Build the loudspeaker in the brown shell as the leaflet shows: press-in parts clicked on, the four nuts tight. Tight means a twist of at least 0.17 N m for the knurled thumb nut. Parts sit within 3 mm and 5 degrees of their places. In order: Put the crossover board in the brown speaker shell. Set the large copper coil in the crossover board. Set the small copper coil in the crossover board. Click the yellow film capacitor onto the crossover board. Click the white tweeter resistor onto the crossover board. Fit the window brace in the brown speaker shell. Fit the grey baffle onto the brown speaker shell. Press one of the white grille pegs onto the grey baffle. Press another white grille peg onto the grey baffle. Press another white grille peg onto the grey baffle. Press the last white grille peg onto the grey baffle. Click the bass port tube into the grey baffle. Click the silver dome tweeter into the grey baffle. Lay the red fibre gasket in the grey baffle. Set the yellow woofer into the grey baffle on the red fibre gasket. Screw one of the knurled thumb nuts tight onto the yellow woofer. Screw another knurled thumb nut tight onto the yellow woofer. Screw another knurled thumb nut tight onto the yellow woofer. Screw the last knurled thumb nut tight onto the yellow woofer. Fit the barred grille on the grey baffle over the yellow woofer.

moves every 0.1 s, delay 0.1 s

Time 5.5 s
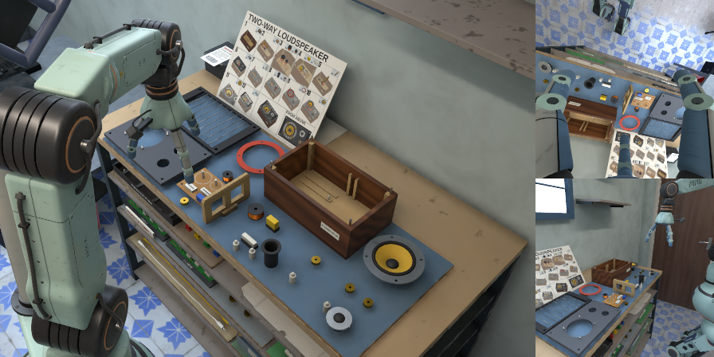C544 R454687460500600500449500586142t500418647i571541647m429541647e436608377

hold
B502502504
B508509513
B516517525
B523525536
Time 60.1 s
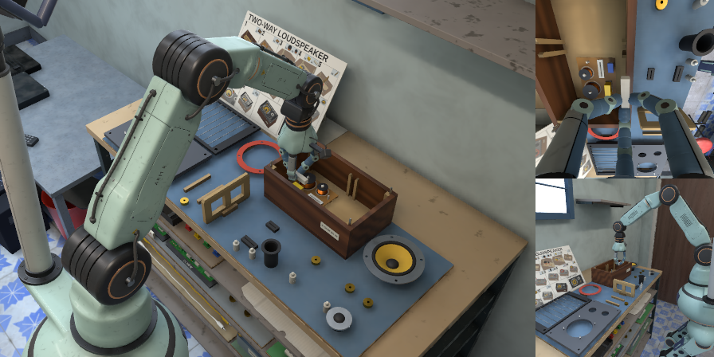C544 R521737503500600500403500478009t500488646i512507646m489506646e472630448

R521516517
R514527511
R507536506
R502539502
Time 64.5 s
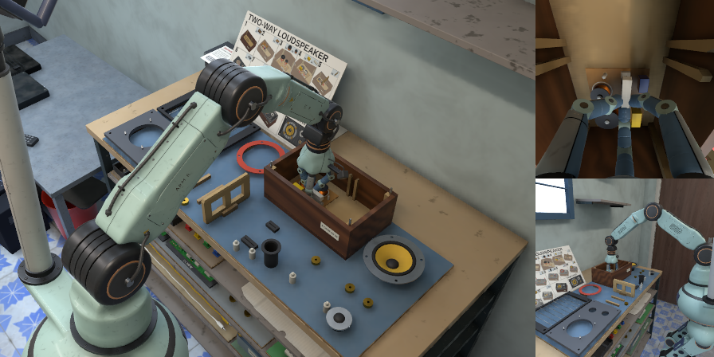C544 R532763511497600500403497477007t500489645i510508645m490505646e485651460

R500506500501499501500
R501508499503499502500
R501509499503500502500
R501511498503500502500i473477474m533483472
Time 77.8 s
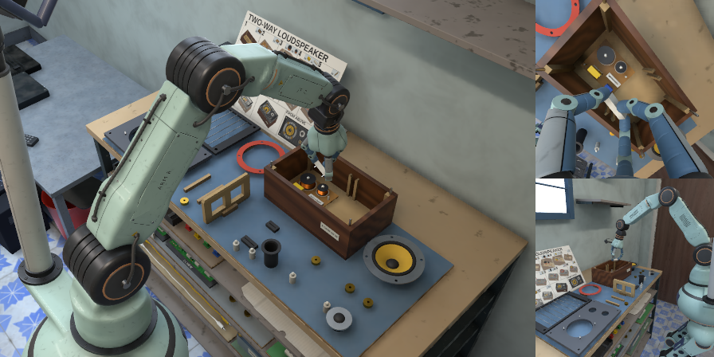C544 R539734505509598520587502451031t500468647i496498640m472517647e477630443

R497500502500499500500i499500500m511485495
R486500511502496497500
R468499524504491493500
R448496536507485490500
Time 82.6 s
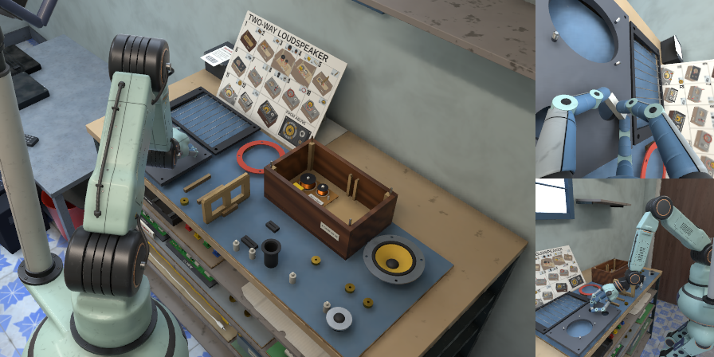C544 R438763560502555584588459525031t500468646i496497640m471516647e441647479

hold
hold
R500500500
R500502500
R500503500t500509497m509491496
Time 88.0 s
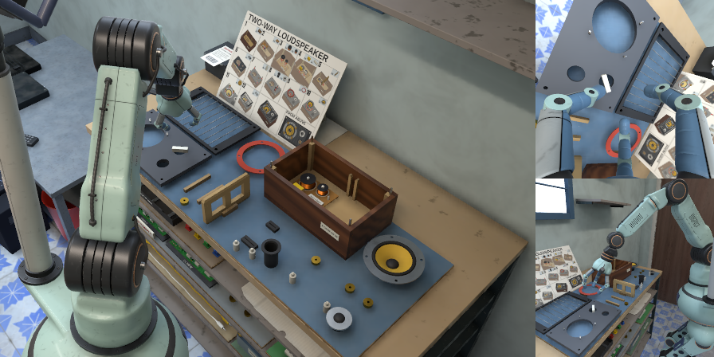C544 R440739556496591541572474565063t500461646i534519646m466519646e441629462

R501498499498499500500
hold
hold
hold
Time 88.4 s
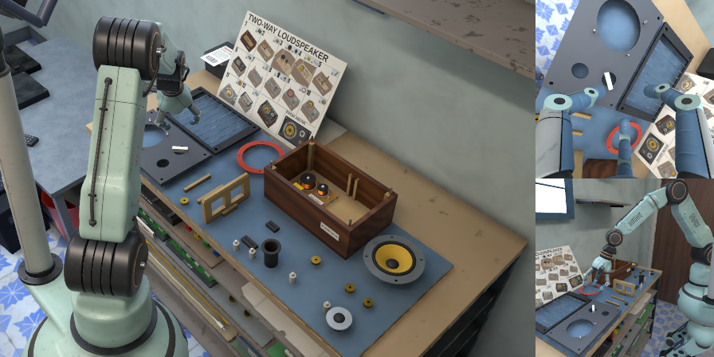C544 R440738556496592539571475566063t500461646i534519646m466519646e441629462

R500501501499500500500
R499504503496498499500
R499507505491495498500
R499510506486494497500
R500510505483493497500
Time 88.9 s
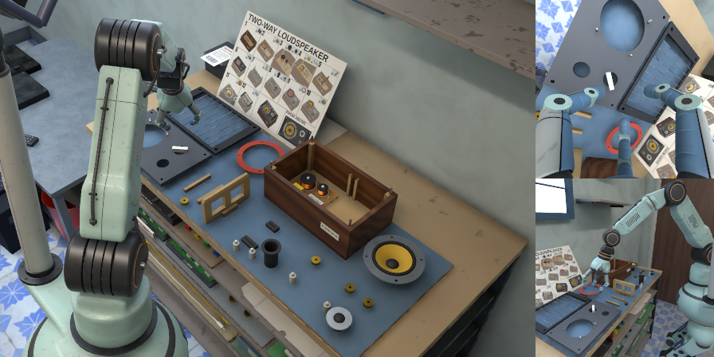C544 R440739557496595532568479570063t500461646i534519646m466519646e441632465

R501508503482493497500
R502506500483494496500
R502504499487495497500
R502502499493497498500
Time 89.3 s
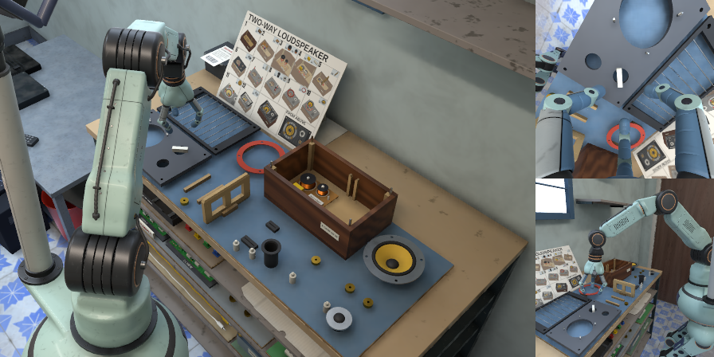C544 R440743557499600507560495580063t500461646i534519646m466519646e440642475

R501500499497499499500
hold
hold
R500501500t500501500i499500500m501500500
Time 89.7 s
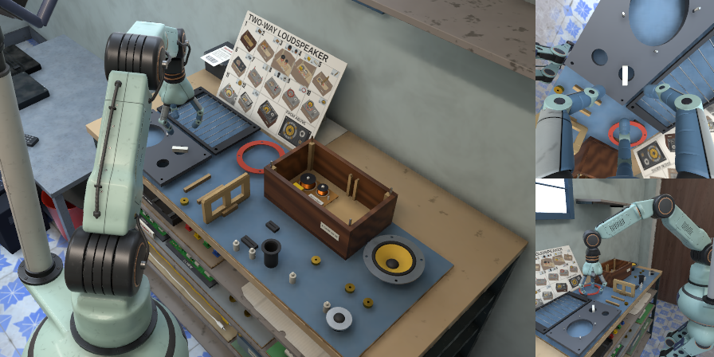C544 R441743556500600500558500582063t500461646i534519646m466519646e439646478

R500503500t500511500i490494500m510495500
R500505500
R500506500t500511500i490494500m510494500
R500507500t500501500i498499500m502499500
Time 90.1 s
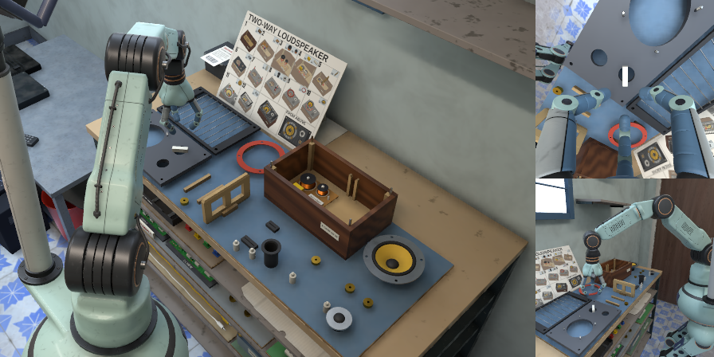C544 R441745557500600500558500582044t500470646i526515647m474515646e439646478

R501507500t500505499i493497498m506496498
R501507500t500501500i498499500m501499500
R500508500t500505499i494497498m506497498
R499510500t500503501i499499501m502499501
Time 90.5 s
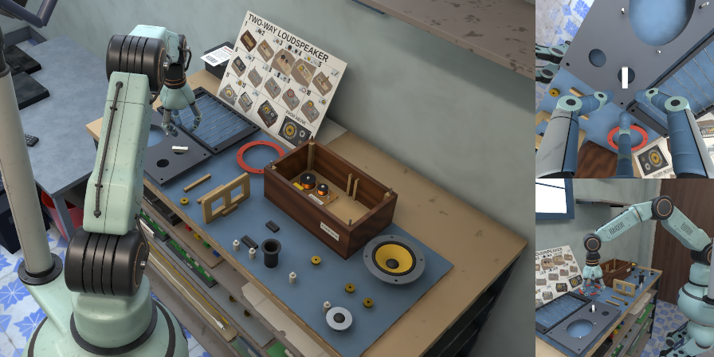C544 R441747557500600500558500582034t500474646i521512646m478512645e439647479

R500512500t500502499i497498499m503498499
R500515500t500501500i500500501m500500501
R500521500t500503499i496498499m503498499
R500525500501501501500t500498501i502501501m498501501
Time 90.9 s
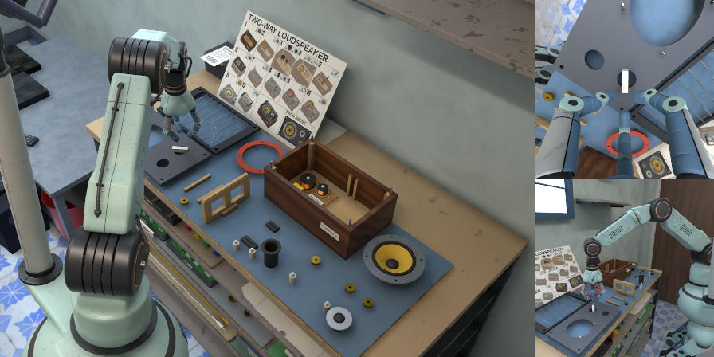C544 R441753557500600500558500582029t500477646i519511646m481511645e440650480

R500519500t500502500i496498499m504498499
R500509500500500500500t500499501i502501501m498501501
R500503500
R500501500
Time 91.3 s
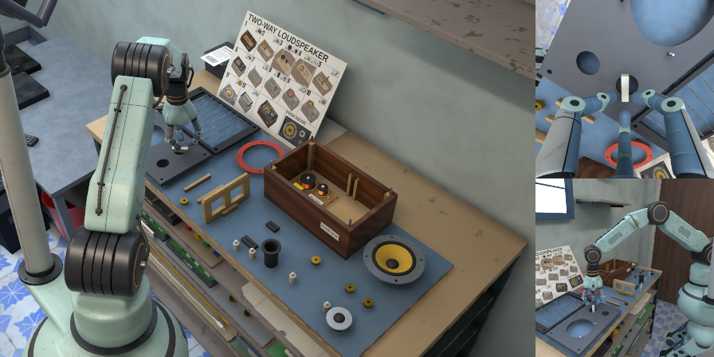C544 R441761557500600500558500581027t500478646i518510646m482511646e440653483

R500501500
hold
hold
hold
R500507500500500499500
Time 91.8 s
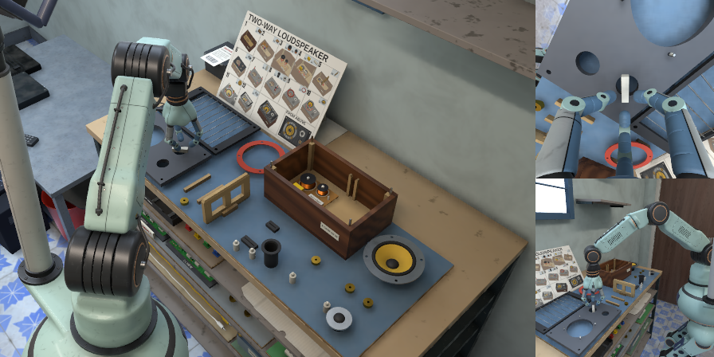C544 R441761557500600500558500581030t500477647i520511646m480511646e440653483

R500514500
R500513500501499499500
R500506500
R500502499500500500500
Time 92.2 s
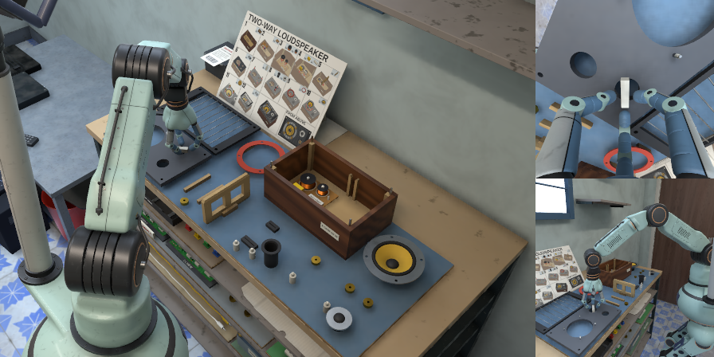C544 R441765557501600501558499582030t500477647i520511646m480511646e440655484

hold
Rt500505500i496498500m504498500
hold
Rt500505500i496498500m504498500
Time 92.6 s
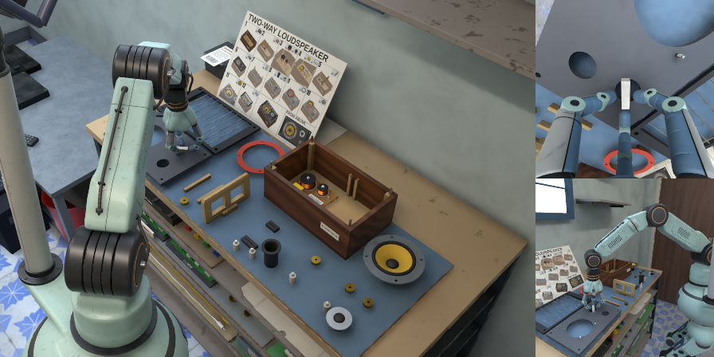C544 R441766557501600501558499582028t500478647i519511647m481511646e440656484

Rt500505500i496497500m504498500
Rt500505500i496497500m504498500
Rt500505500i496497500m504498500
Rt500505500i495497500m504497500
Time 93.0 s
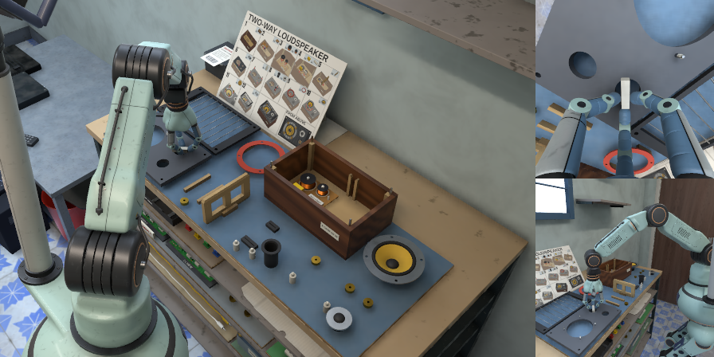C544 R441766557501600501558499582016t500485647i514508647m485509647e440655484

Rt500503498i495497497m505497497
Rt500509495i488493493m512493493
Rt500514491i482490487m518490488
Rt500514492i481490488
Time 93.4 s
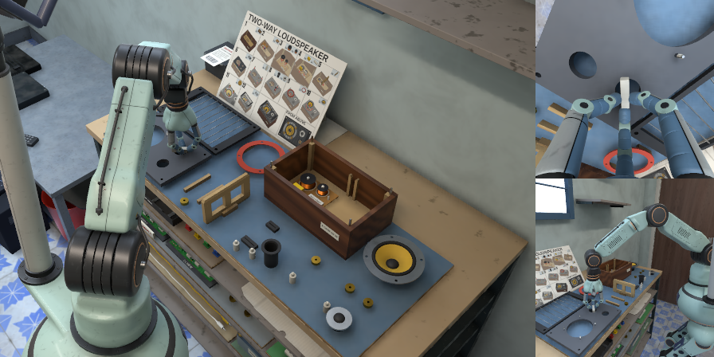C544 R441766557501600501558499582012t500487647i513507647m487507646e440655484

hold
Ri483489489
hold
hold
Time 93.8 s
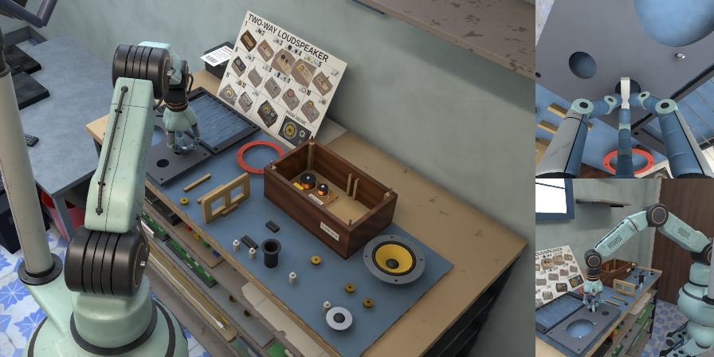C544 R441766557501600501558499582010t500488646i512507646m488507645e440655484

R500486500
R503472499
R516469491500503500500
R531475483500507500500
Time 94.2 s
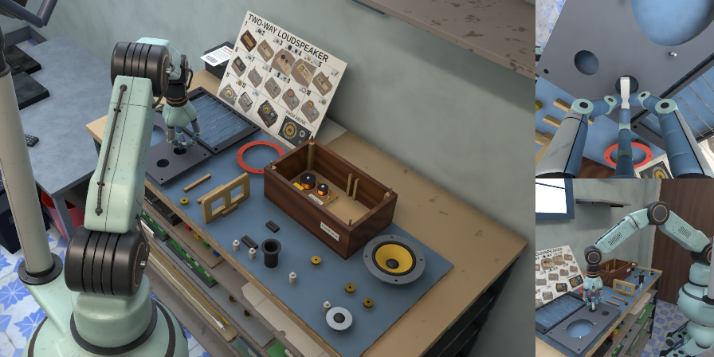C544 R441760556501600501558499582010t500488646i512507646m488507645e440652482

R542479478500510500500
R545484476500510500500
R546486475500510500500
R547486475499510500500
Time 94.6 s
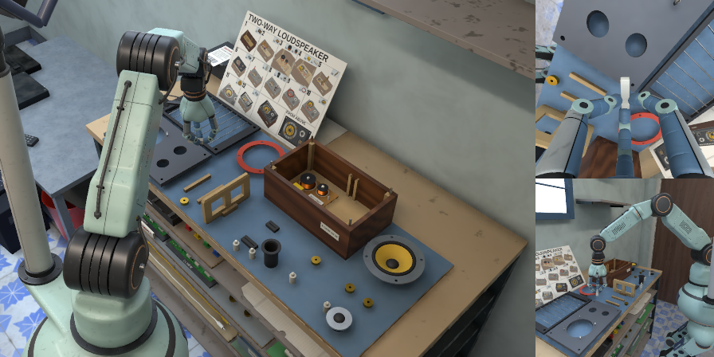C544 R457751548501600501568498574010t500488646i512507646m488507645e447643474

R547486475499511500500
R546486475500511500500
R546486475500510500500
R547486475499510500500
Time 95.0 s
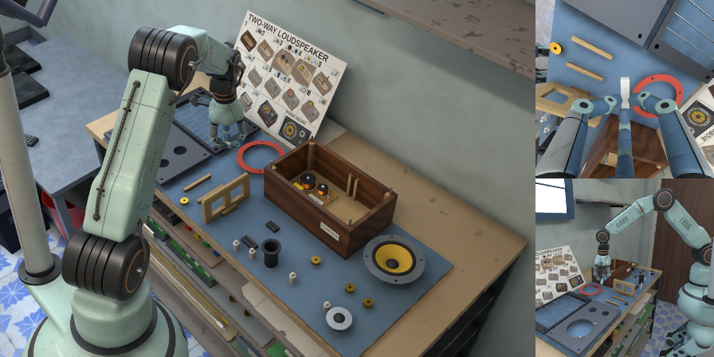C544 R478745537501600501578499562010t500488646i512507646m488507645e456636466

R546486475499510500500
R546486475500510500500
R547486475500511499500
R547486475499511499500
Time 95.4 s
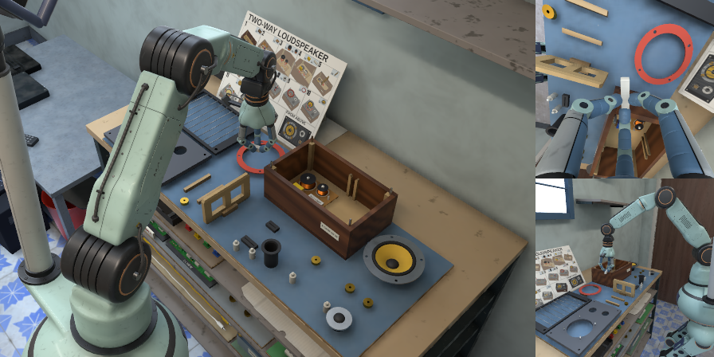C544 R498738526500600501587499550010t500488646i512507646m488507645e464633458

R546486476499510500500
R546487476500510500500
R545489476500510500500
R543493476500510499500i483488488
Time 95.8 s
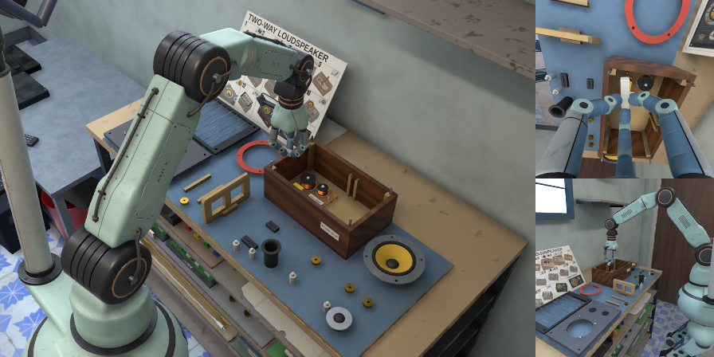C544 R518732515500600501594500535010t500488646i512507646m488507645e471632452

R535504481500508499500
R526515486499505500500
R517528491499504500500
R509537495
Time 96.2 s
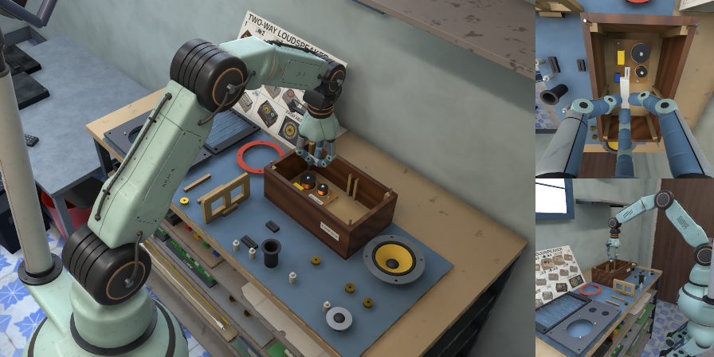C544 R533734506500600501597500524010t500488646i512507646m488507645e478635450

R503542498
R501543500
R500541500
R499537500
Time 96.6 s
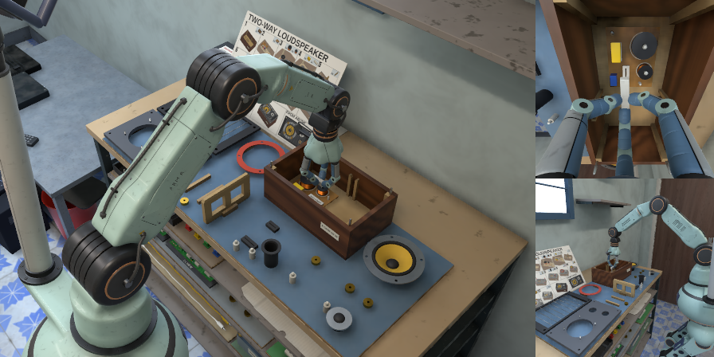C544 R536751505500600500598500522010t500488646i512507646m488507645e483643454

R499524500
R499511500
hold
R500501500
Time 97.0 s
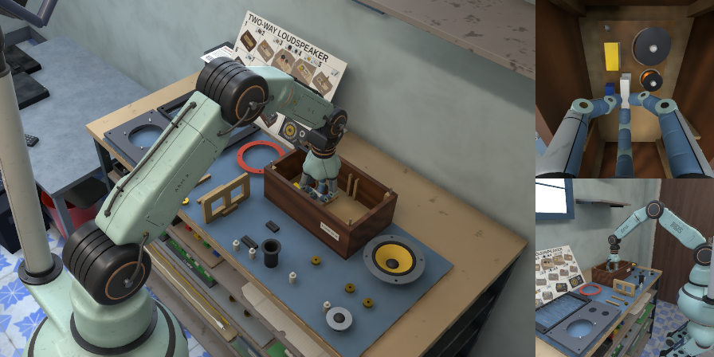C544 R536762505500600500598500522010t500488646i512507646m488507645e486648457

hold
Rm516492491
hold
hold
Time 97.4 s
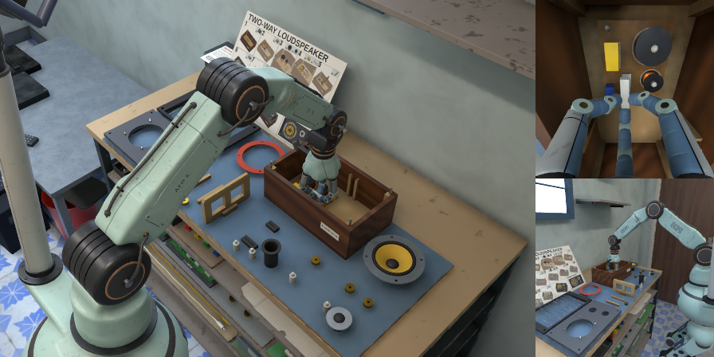C544 R536762505500600500598499522010t500488646i512507646m488507645e486648457

R501501500501502500500
R502503500502503499500
R502504500
R501504500
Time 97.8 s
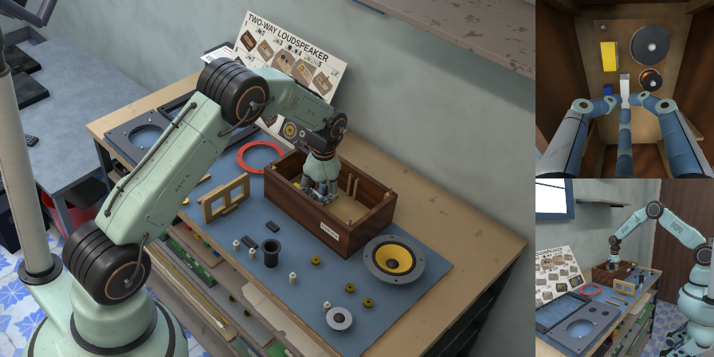C544 R536763505501600502598498519010t500488646i512507646m488507645e486648456

R500504500
R500504500
hold
hold
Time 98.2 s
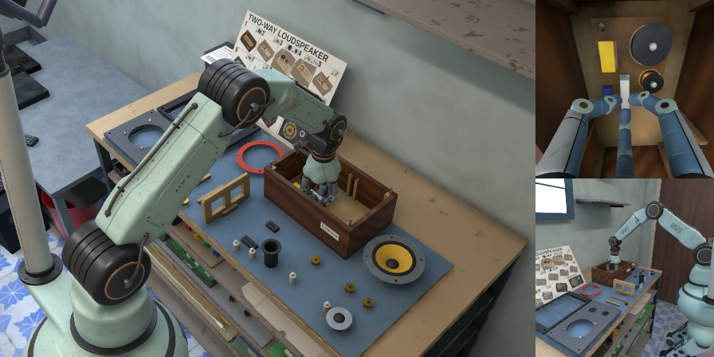C544 R536764505501600502598498519010t500488646i512507646m488507645e487649457

hold
R500505501499500499500t500520488i475483481m523486484
R499508501498500498500t500524484i471481475m528484478
R499510501497500497500
R499512502496500497500i471481475m528484478
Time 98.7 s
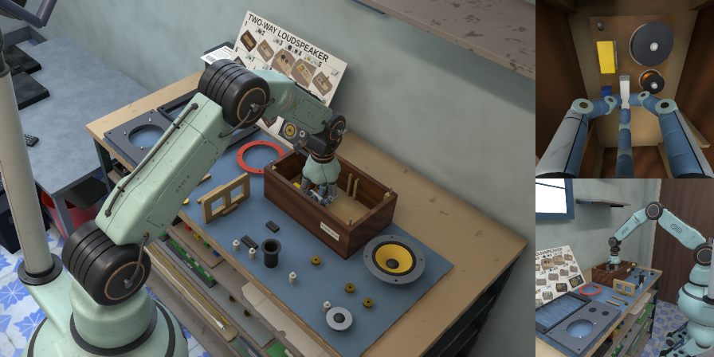C544 R536765505503600501598497519009t500489645i512507645m489507645e487649457

R498513502496500497500
R499516502496500498500i470483476m529483477
hold
hold
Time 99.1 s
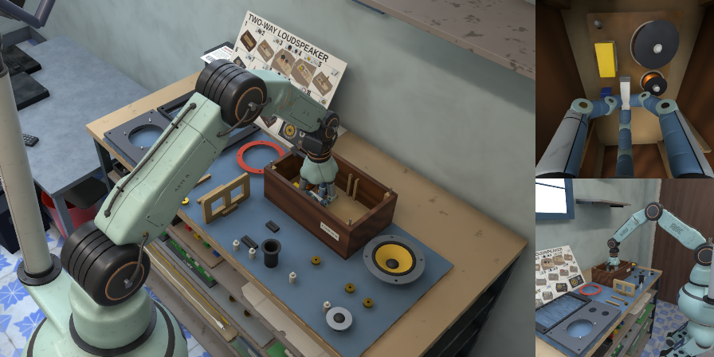C544 R536766506507600496598494520008t500489644i511507644m489507645e486651460

R500511501501500502500
R501507500503500503500
R501504500503500504500
R501501500503500504500
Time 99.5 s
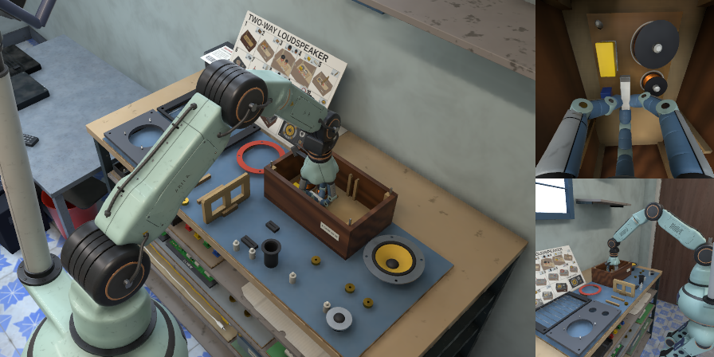C544 R536766505505600498598495520008t500489644i511508645m489507645e486650459

R501500500
R500500500501501501500
R500500500
hold
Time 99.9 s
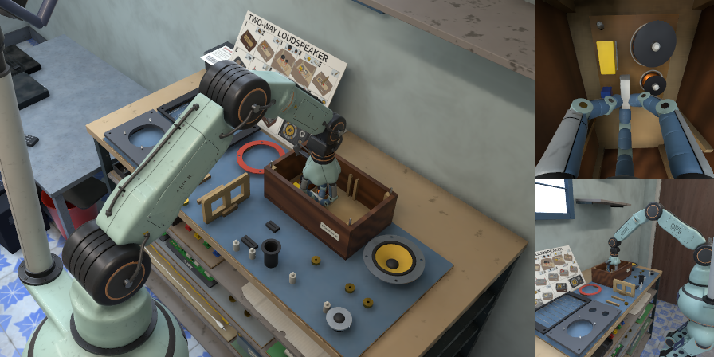C544 R536766505502600501598498519009t500489644i511507645m489507645e487650458

hold
R500502500
R500504500t500518490i476486483m522487484
R500504500t500506497i491495496m508495496
Rt500499500i501500500m499500500
Rt500497500i502502500m498502500
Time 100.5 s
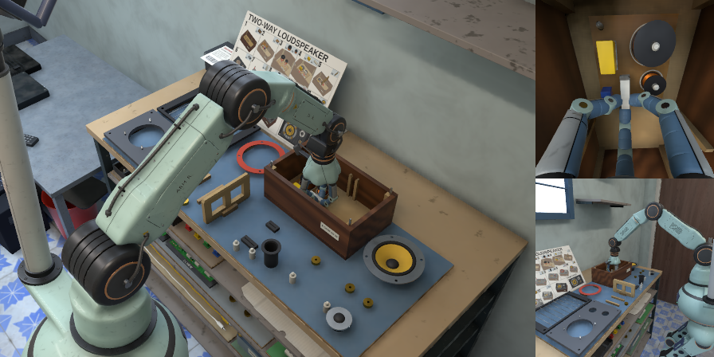C544 R537766505502600501598498519009t500488645i511507645m489507645e487650458

Rm498501500
hold
Ri501500500
R501502498t500497501
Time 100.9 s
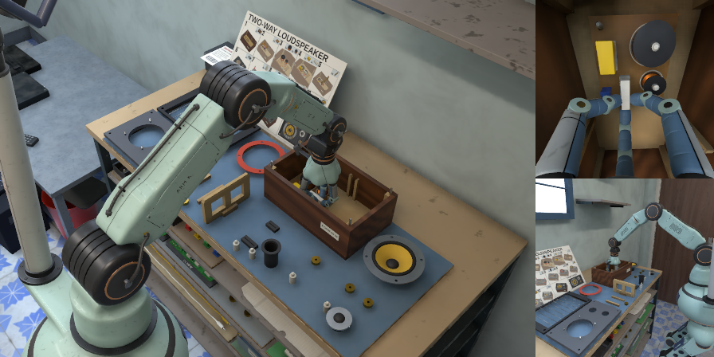C544 R537766506501600501598498519014t500488644i513509646m487508645e487650458

R503501497t500496502
R502499497
R501494497
R500482498t500498501
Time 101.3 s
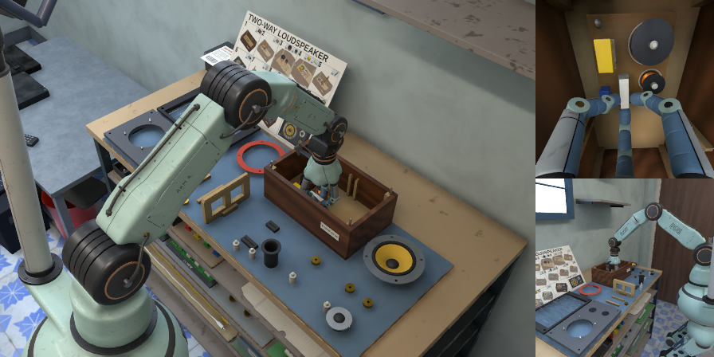C544 R537766505501600501598498519015t500486644i514509646m486508645e487650457

R500469499
R499457500t500499500
R496453500500502500500t500493501i506503501m494504501
R484460500500508501500t500491501i508504501m492505501
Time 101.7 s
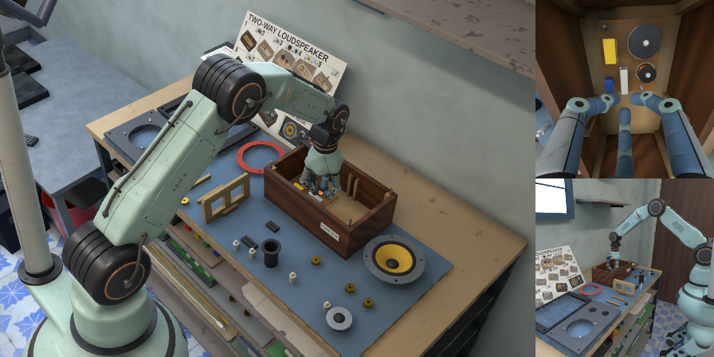C544 R537754505502600501598498519017t500484645i514509646m486508645e484644454

R470471500499514501500
R457485500499520501500
R448496500500524501500m498501500
R445502499500526501500t500499500i501500500
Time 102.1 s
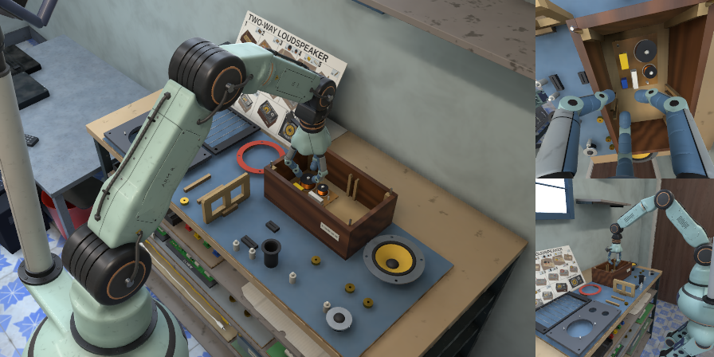C544 R525741504501600501600499500034t500475646i521513647m479513646e475633450

R445503499500526501500
R445503499500526501500
R445503499500527501500m499500501
R445503499499527501500
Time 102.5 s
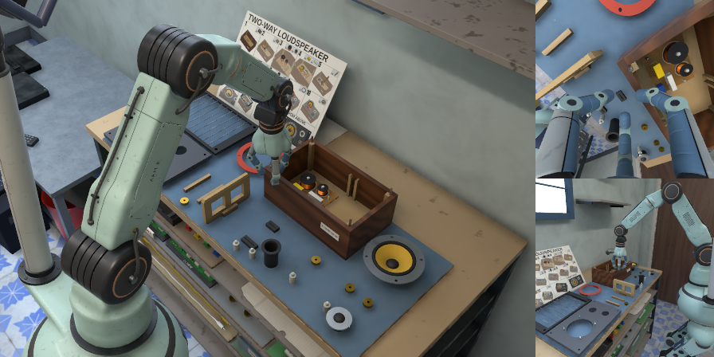C544 R502742504501600501593499462035t500474646i522513647m478513646e464626447

R447504500499525501500
R457509500500521501500
R470515499500515501500
R485513499500508501500
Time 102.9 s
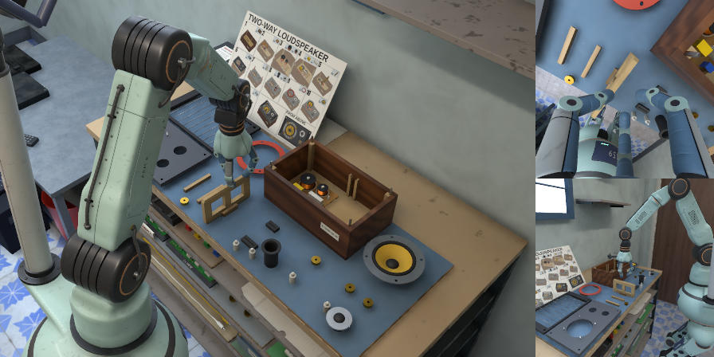C544 R480744504501600500573499432036t500474646i522513647m477513647e455622447

R495508500
hold
R501501500
hold
